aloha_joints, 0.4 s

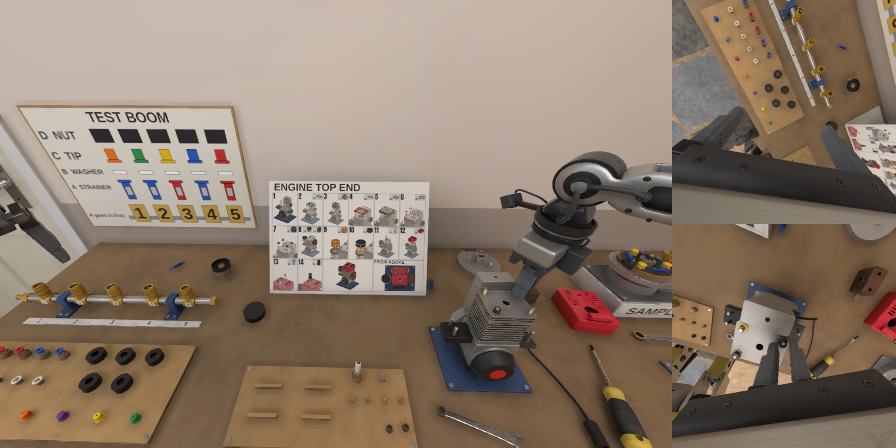R joints 118 78 -121 109 -86 85 7, 384 -387 199, 0 0 -100, 38 -92 0, 15. L joints 136 75 -120 117 -89 90 -99, 410 361 312, 27 11 -96, 66 -74 10, 110. Torso joints 450. Base. Camera 128 -14 542, 82 -13 -55, -16 -99 0
[2.367, 1.312, -2.086, 2.035, -1.548, 1.572, -1.729, 1.00, 2.058, 1.368, -2.105, 1.907, -1.501, 1.484, 0.119, 0.14, 0.450, 0.000, 0.000, 0.000]

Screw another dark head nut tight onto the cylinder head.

[2.367, 1.312, -2.086, 2.035, -1.548, 1.572, -1.729, 1.00, 2.025, 1.371, -2.068, 1.896, -1.504, 1.491, -0.335, 0.00, 0.450, 0.000, 0.000, 0.000]
